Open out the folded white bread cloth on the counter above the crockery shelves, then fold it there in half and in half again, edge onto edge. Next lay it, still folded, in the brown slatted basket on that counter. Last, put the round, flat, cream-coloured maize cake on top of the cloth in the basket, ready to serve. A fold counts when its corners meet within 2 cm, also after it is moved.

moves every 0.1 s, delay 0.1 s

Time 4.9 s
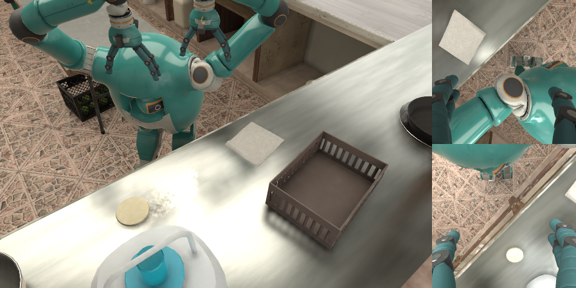C546 R441631452500600500599500485126t500425646i512574647m488574647e371600462 L494631477500600500401500515126t500575645i512426647m488426647e550610508

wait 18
L502502499500499500500t500499500i500501500m500501500
L510511491500494500500t500491500i500509500m500509500e512511488
L520520483500489500500t500488500i500512500m500512500e520521481
L524525479500487500500t500489500i500511500m500511500e522525483
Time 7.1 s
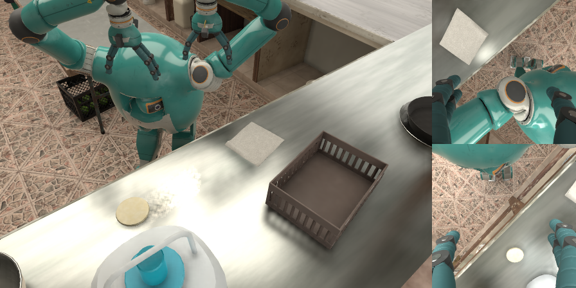C546 R440631452500600500599500485126t500425646i512574647m488574647e371600462 L497634474500600500400500509120t500569646i512432647m488432647e553612506

L524526480500486500500t500492500i500511500m500511500e519524489
L522526482500486500500t500494500i500511500m500511500e517524493
L521526483500486499500t500494500i500511500m500511500e513520503
L521526483500486499500t500494500i500511500m500511500e507513515
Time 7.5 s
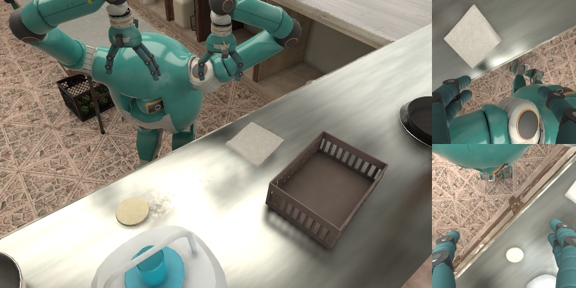C546 R441631452500600500599500485126t500425646i512574647m488574647e371600462 L507646466499600500401499488095t500558646i512446647m488446647e562623500

L521527484500486500500t500493500i500511500m500511500e504509522
L520527485500487500500t500492500i500511500m500511500e501506523
L519527486500487500500t500492500i500504500m500504500
L518527487500486499500t500491500i500504500m500504500
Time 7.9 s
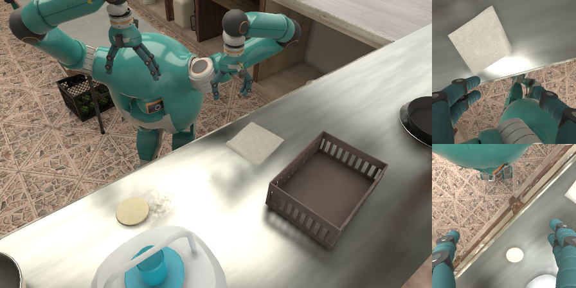C546 R441631452500600500599500485126t500425646i512574647m488574647e371600462 L516658459499600501405500468074t500550646i512459647m488459647e564628508

L518527487499486499500t500491500
L517528488499487500500t500501500i500503500m500503500
L516528489499487500500t500491499i500511499m500511499
L516528489500487499500t500498499i500501499m500501499e500501506
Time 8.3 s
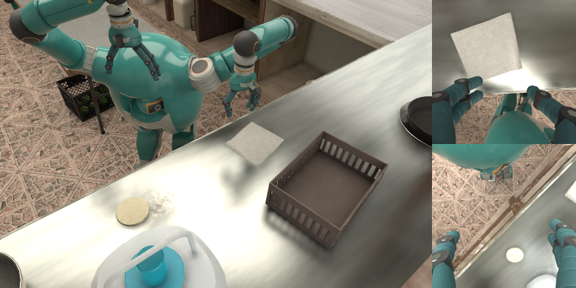C546 R441631452500600500599500485126t500425646i512574647m488574647e371600462 L524670453499600500414500449064t500543646i512462647m488462647e562628515

L515528489500487500500t500488498i500506499m500506499e504507500
L514529490500487500500t500501500i500495500m500495500e503506500
L514530491499487499500t500502500e500500502
L514529492499486499500e498497501
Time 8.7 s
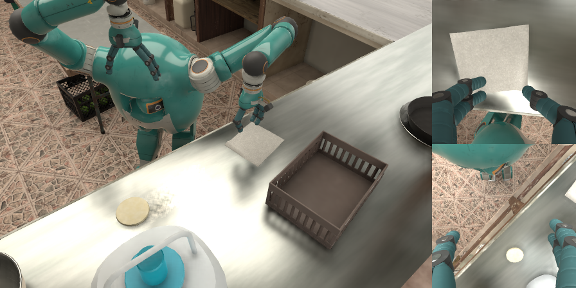C546 R441631452500600500599500485126t500425646i512574647m488574647e371600462 L530683449500600501426500433054t500537645i512465646m488465646e563630516

L512527493500487500500
L507517496500493500500
L502505498
L500500500
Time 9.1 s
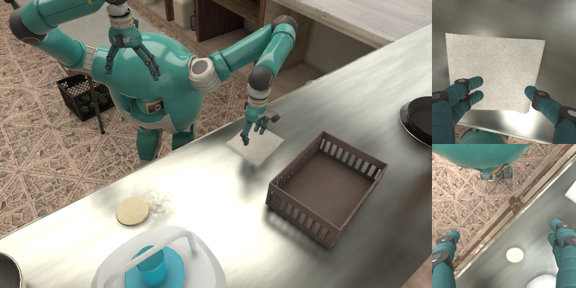C546 R441631452500600500599500485126t500425646i512574647m488574647e371600462 L535692446500600500436500423060t500539645i512462646m488462646e562629516

hold
L500501500
L500506500
L500511500
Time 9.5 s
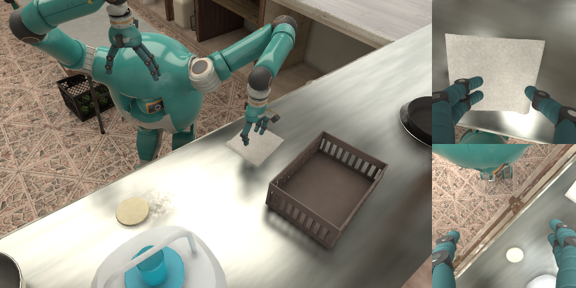C546 R441631452500600500599500485126t500425646i512574647m488574647e371600462 L534693446500600500436500423060t500539645i512462646m488462646e562629516

L500514500501499499500
L500515499
L500515500
L500513500
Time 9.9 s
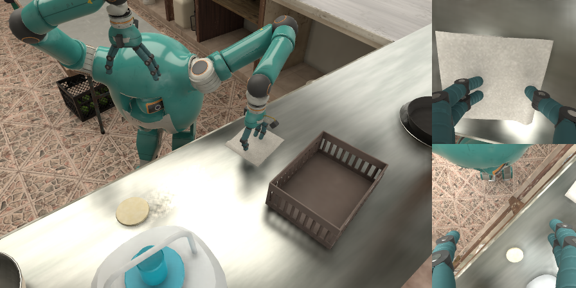C546 R441631452500600500599500485126t500425646i512574647m488574647e371600462 L534699446501600501436501423060t500539645i512462646m488462646e562628515

L500507500
L500502500
hold
Lt500500501
L498502499501501500500i500500501m500500501
L489502493500502500500
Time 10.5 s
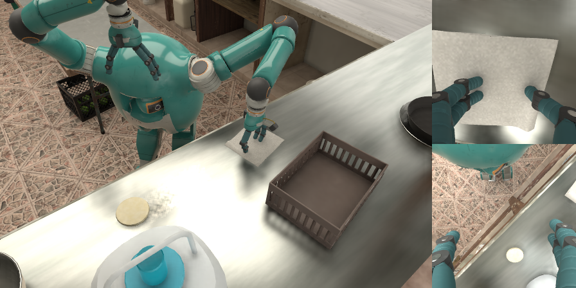C546 R441631452500600500599500485126t500425646i512574647m488574647e371600462 L534701446501600501436501423060t500539645i512462646m488462646e563628514

L478502487500503499500
L472502484501504499500t500502500i500501500m500501500
L471502484501504500500i500502500m500502500
L470502483500504500500i500501500
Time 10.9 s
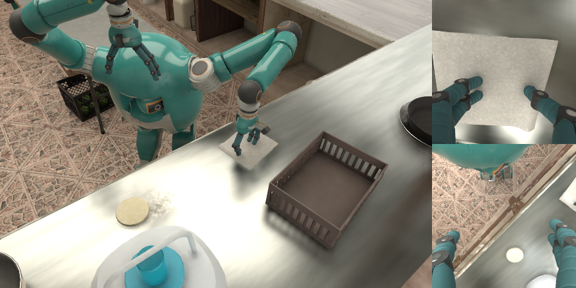C546 R441631452500600500599500485126t500425646i512574647m488574647e371600462 L528701443502600501434502425060t500538646i512461647m488461647e565629504

L469502483500504500500
L469502482501504500500
L469502482501504500500t500502501
L468502482500504500500
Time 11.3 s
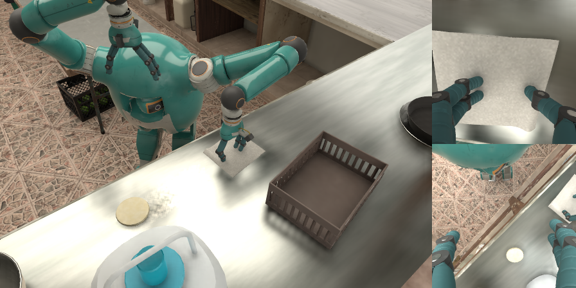C546 R441631452500600500599500485126t500425646i512574647m488574647e371600462 L513701434502600501429502430060t500539645i512462647m488462647e566635486

L467502482500504500500
L467502481501504500500
L467502480501503500500t500502500e481517452
L466502480500503500500e478516455
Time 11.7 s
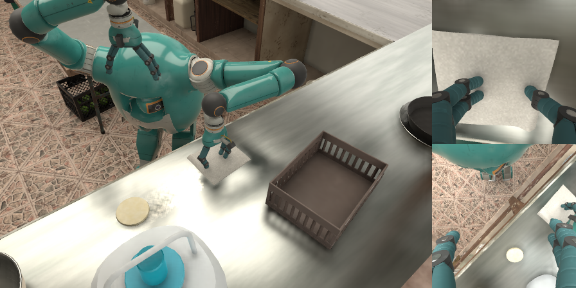C546 R441631452500600500599500485126t500425646i512574647m488574647e371600462 L501701427501600501425501433060t500539646i512462647m488462647e563644465

L465502480500504499500m500500499e475515456
L464502479501504499500
L464502479501503500500m500499500
L464502479500503500500
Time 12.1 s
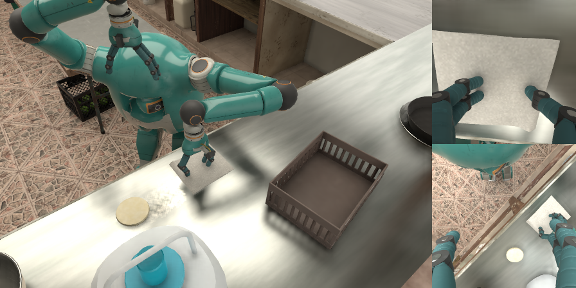C546 R441631452500600500599500485126t500425646i512574647m488574647e371600462 L484701417501600501422502438060t500539646i512462647m488463646e552650446

L466501480500503500500
L478501488
L492502496
hold
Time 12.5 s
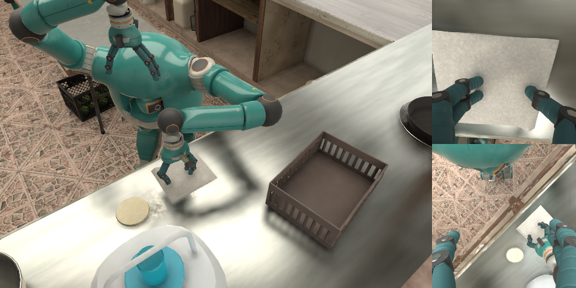C546 R440631452500600500599500485126t500425646i512574647m488574647e371600462 L471701410501600501420501441061t500539646i512462647m488462647e541654434

hold
L498491498500500500500t500506500i500495499m500496500
L496481496t500516500i500485499m500488500
L493480494499500501500t500521500i500478500m500480500
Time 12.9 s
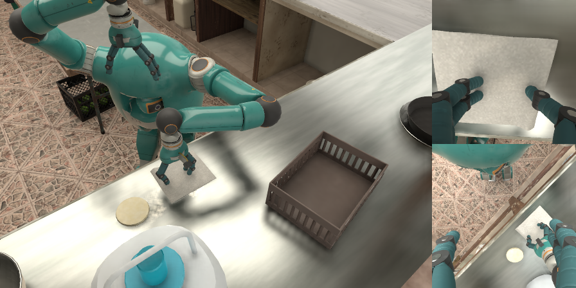C546 R441631452500600500599500485126t500425646i512574647m488574647e371600462 L470700410501600501420501441063t500541646i512461647m488461647e540654434

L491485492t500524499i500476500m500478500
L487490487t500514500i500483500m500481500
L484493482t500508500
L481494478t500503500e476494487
